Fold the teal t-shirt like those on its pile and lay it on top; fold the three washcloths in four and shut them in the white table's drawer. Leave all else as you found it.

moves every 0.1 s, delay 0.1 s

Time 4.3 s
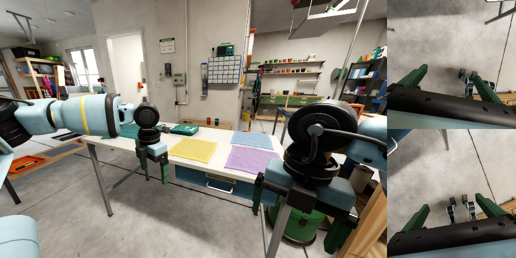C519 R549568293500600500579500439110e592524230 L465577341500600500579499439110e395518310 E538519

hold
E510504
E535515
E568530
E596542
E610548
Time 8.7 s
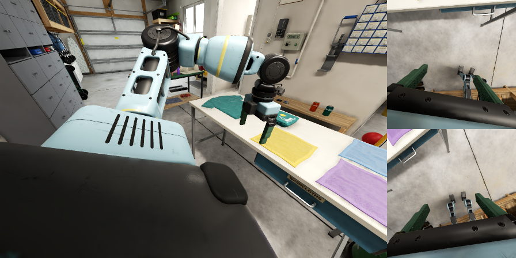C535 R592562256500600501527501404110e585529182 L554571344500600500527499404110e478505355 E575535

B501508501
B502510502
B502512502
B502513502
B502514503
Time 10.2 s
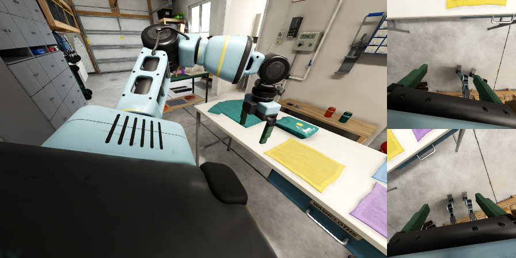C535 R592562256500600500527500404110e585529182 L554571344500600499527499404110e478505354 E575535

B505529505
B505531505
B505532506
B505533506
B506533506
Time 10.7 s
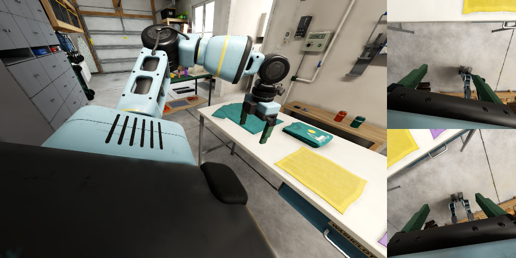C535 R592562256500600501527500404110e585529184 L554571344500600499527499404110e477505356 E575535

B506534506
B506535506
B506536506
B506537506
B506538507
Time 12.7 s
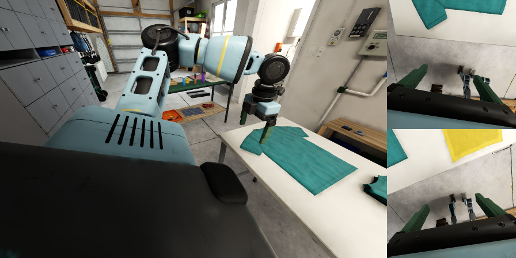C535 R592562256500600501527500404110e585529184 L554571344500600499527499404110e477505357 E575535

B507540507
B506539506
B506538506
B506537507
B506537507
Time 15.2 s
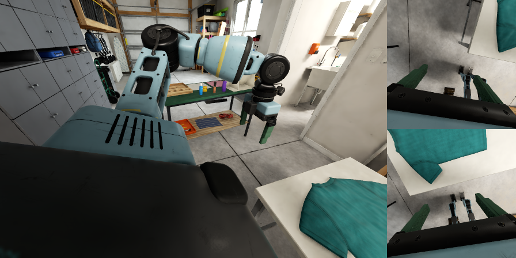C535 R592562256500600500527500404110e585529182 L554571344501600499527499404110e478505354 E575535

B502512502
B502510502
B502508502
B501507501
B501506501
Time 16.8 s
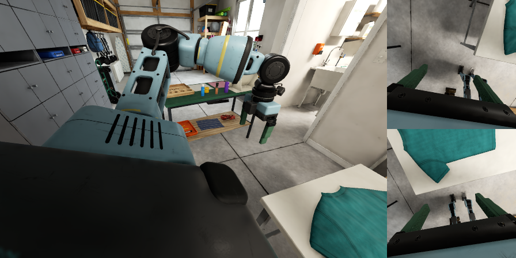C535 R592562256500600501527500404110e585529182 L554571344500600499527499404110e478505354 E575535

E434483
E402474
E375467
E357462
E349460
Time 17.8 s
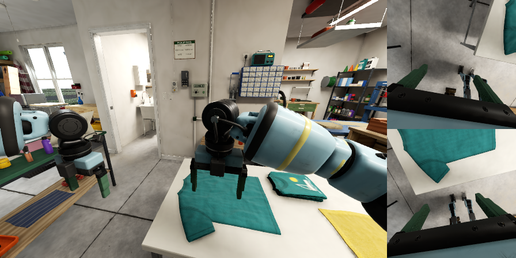C517 R511570319500600500599500485110e575537281 L414579320501600500599499484110e373513256 E509518

hold
hold
hold
hold
hold
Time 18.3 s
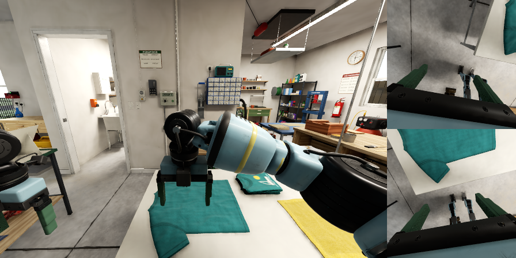C515 R495571319500600500600500501110e564538293 L400580305501600500600499501110e370514234 E500515

hold
E500503
E500521
E500551
E500584
E500607
E500615
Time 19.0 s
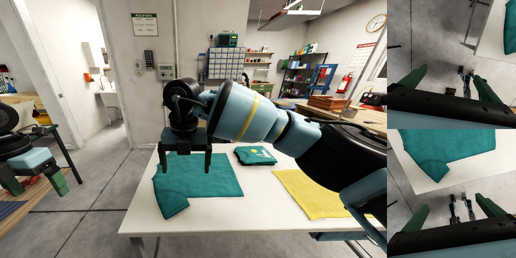C528 R495565320500600500600500501110e564532293 L400574306501600500600499501110e370508235 E500528

E500605
E500577
hold
hold
hold
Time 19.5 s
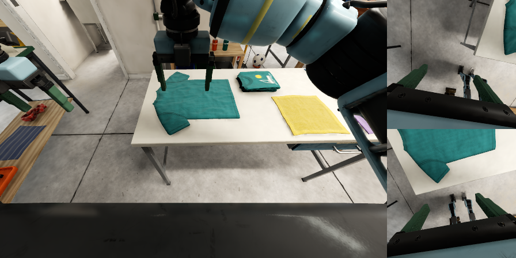C554 R495554325500600500600500501110e564521299 L400563311501600500600499501110e370497240 E500554

hold
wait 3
B502499500
B510494501
B522488502
B534481503
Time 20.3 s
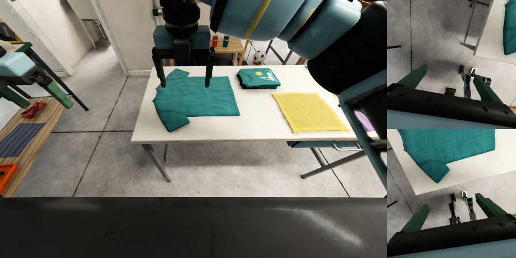C554 R495554325500600501600500501110e565521301 L400563311501600500600499501110e371497242 E500555

B544476503
B550473503
B552471504
B551472504
B548474504
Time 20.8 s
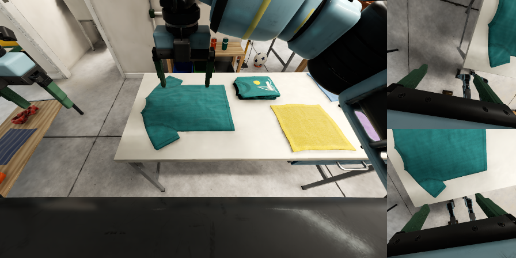C555 R495554325500600500600500501110e564521299 L400563311501600500600499501110e370497240 E500555

B542477503
B533482503
B522488502
B510494501
hold
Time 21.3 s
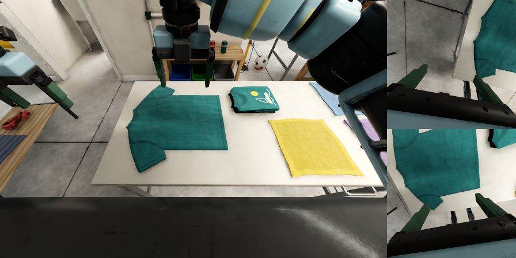C555 R495554325499600500600501501110e564521298 L399563311500600500600500501110e369497240 E500555

hold
hold
hold
hold
hold
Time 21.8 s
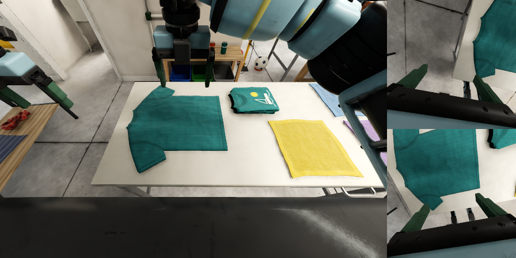C555 R495554325500600500600500501110e564521299 L400563311501600500600499501110e370497241 E500555

hold
hold
hold
L498500499500499500500
L496500498500498500500
L493501496500497500500
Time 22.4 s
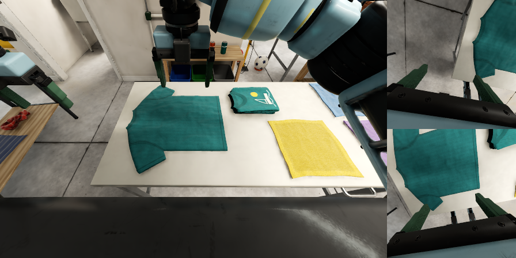C555 R495554325500600500600500501110e564521299 L399563311501600500600499502110e370497240 E500555

L491502495501496500500
L489502494501496499500e495503489
L488502492500495499500e495503488
L487503491500493499500e493506487
L487505490500493498500e492508485
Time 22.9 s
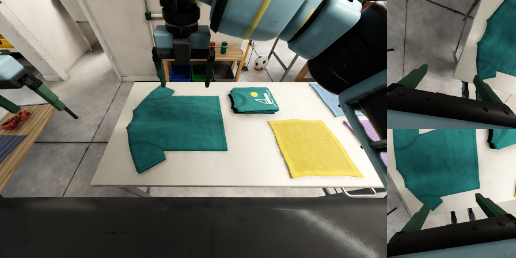C555 R495554325500600500600500501110e564521299 L394563308502600501600498509110e367499235 E500555

L486507489501493498500e491510484
L487508488500492498500e491512484
L489510488500492497500e491515484
L490513487500492496500e491517484
L492513488500492496500e491519485
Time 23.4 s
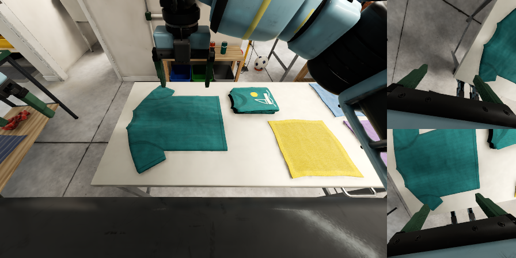C555 R495554325500600500600500501110e564521299 L387567302506600502597494523110e362505227 E500555

L496515489499492496500e491521488
L500518489499493495500e491525489
L504518491499494494500e492525491
L508519493499495494500e493526493
L512520495499496495500e494528497
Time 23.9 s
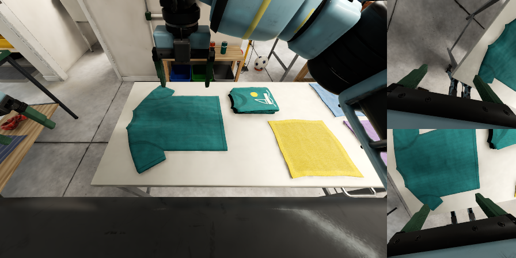C555 R495554325500600500600500501110e564521299 L386576296515599503592485537110e357518220 E500555

L516520496499497494500e496530502
L521519498499499494500e497529505
L525518500499500494500e497528508
L528516502499501495500
L531514503499502496500
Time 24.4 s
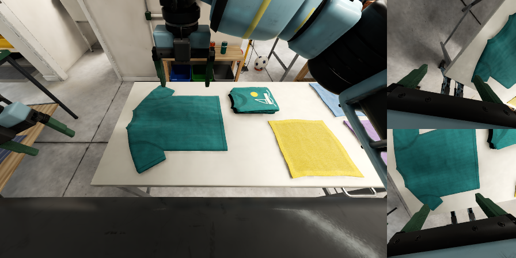C555 R495554325500600500600500501110e564521299 L396587294526597502588476541110e355534221 E500555

L533512504499503497500e502524520
L534509504499504497500e504520522
L536506505499505498500e505516525
L536506504500506499500e507513527
L535503504501507501500e507508527
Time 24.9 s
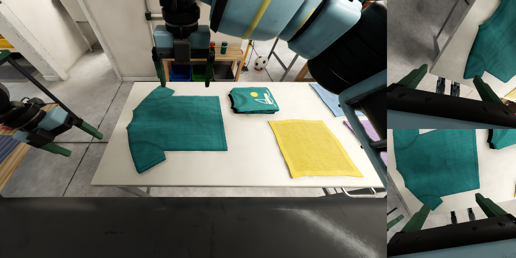C555 R495554325500600500600500501110e564521299 L415593297531595498589471536110e357546232 E500555

L533502502501507502500e509506528
L531500502501507502500e510503528
L529499501501507503500e510498528
L526498501502506504500e511495527
L523498500502506505500e511494525
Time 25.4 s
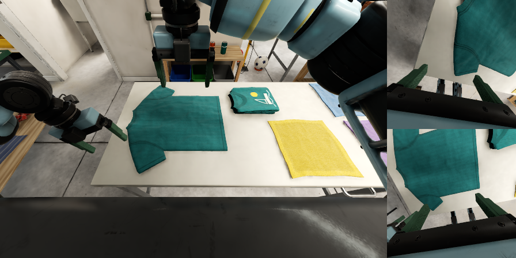C555 R495554325500600500600500501110e564521299 L433593298527596496594475523110e361548248 E500555

L520498499503506506500e512492524
L517498499503506506500e510489521
L515498500503506506500e512488521
L513497500503505506500e510487518
L510497499503504506500e509487515
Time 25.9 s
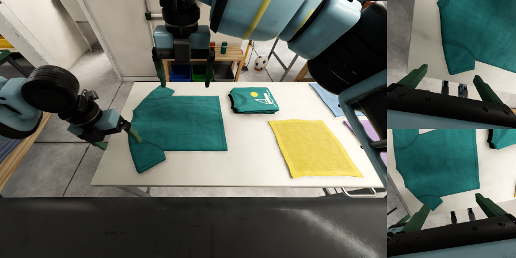C555 R495554325500600500600500501110e564521299 L444592298516599498598485510110e368543261 E500555

L507498499502503505500e509487513
L505498500502503505500e508487511
L504498500503503505500e507489509
L503498500503502504500e508490508
L502499500502502504500
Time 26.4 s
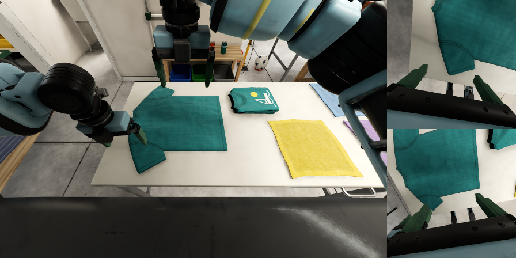C555 R495554325500600500600500501110e564521299 L447591298505600503600495503110e372536268 E500555

L502499500501502503500e505494506
L501499500501501502500
hold
hold
hold
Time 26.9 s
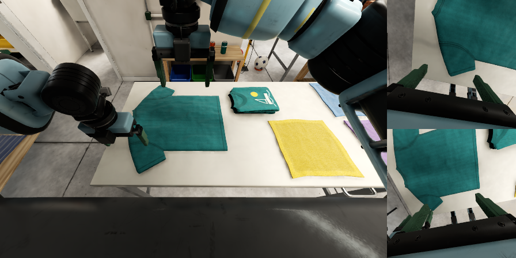C555 R495553325500600500600500501110e564521299 L448590298500600505600500501110e374533270 E500555

R504507497502500500494e510497499 L501501499500500500493
R510515494504500500482e520495498 L501503499500500500479
R516522492505500500500 L502505498501500500500
R519528490507500500489 L503507498502500500482
R521532489508500500500 L504509497
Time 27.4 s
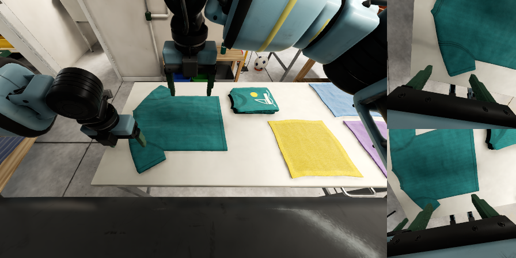C555 R500562323500600507600500501085e571521299 L449593297500600506600500501082e374534270 E500555

R520531489508500500490 L504509497501500500489
R520532489508500500500 L503510497502500500500
R519532490508500500491 L503511497502500500491
R519533490508500500500 L503512496502500500500
R519533491508500500492 L503512496502500500493
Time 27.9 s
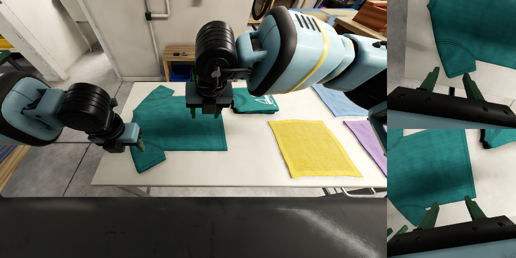C555 R511579317499597523600500501062e586529298 L451598295500600509600500501057e375537271 E500555

R518532491508500500500 L503512497502500500500
R517532491508500500494 L503513497502500500494e503502503
R517533492508500500500 L503514497502500500500e503504503
R517534493509500500495 L504515496503500500496e503508503
R517534493509500500500 L504517495503500500500
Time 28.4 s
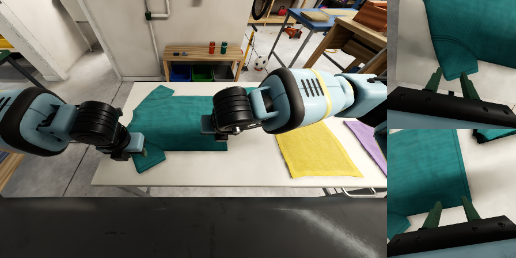C555 R520597312499592538600501501043e597538294 L452605293500599513600500501040e376539273 E500555

R516533493508500500497e511518493 L503517496502500500500
R512527494507500500500e507514495 L502514497502500500500
R508519496505500500500 L502511497
R504510498 L501506498501500500500
hold
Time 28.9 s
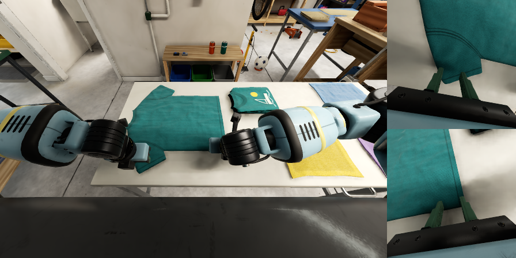C555 R527612309499587550600501501040e602547291 L454613291500599517600500501040e378544274 E500555

hold
hold
R500504500 L500504498
R500507500 L499507497
R500508500 L499508498
R500507500 L500507499
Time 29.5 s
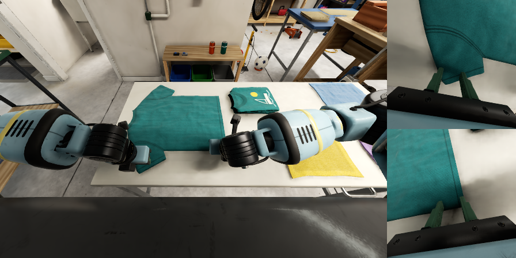C555 R527614309499587550600500501040e602549291 L454615291500598517600500501040e378546274 E500555

R500506500 L500506500
R500504500 L500504500
hold
L500500500500500500497
L500500500500500500508
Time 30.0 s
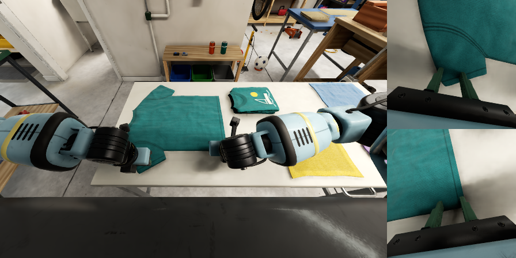C555 R527616309499587550600500501040e602550291 L454617290500598517600500501038e378547274 E500555

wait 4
R500501500 L500501500
R500502500
L500501500
hold
hold
R500502500500500500500
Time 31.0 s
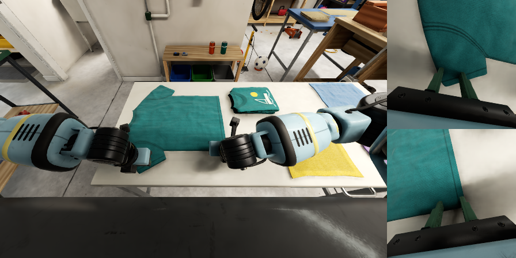C555 R527616309499587550600500501040e602551291 L454618290500598517600500501038e378547274 E500555

hold
hold
L500501501
L500502501
L500502500
hold
hold
L500502500
hold
L500503500
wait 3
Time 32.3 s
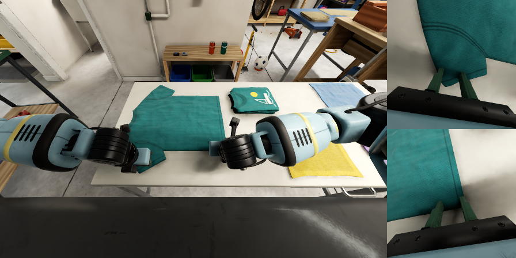C555 R527616310500587550600500501040e602551291 L454618291500598518600499501037e378548274 E500555

R499502500500500500493 L500502500500500501494
R498502500500500500490 L500502500500500501490
R498502500
R498502500499500500490 L499502500500500500493
R498502500499500500490
R498502500500500500496 L499502500500500500495
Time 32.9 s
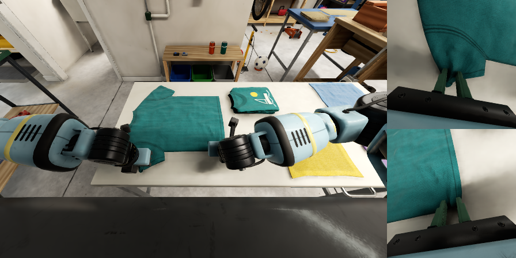C555 R526616309500587550600500501020e601551291 L454618291500598518600500501021e378548274 E500555

hold
R499502500500500500494 L499502500499500501494
R498502500
R498502501499500500497 L499502500500500500497
R498502501
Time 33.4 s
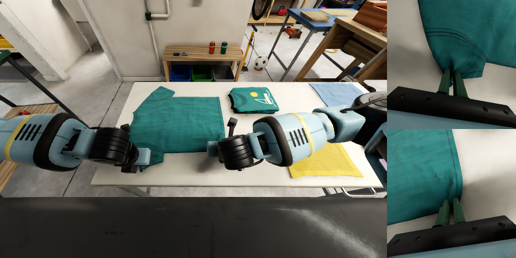C555 R525616309500586550600500501010e600551292 L454618291500599517600500501010e378548274 E500555

R498502500500500500495
R498502500
R498502500
hold
hold
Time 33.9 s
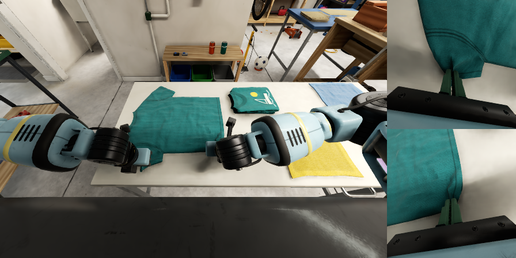C555 R524616309500586550600500501002e599551292 L454618291500598518600500501005e378548274 E500555

hold
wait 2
R500498500499500500500 L500495502
R500494501498500500500 L500488505
R500490504497500500500 L500479510
R500488506496500500500 L500474514500500500495e500482502
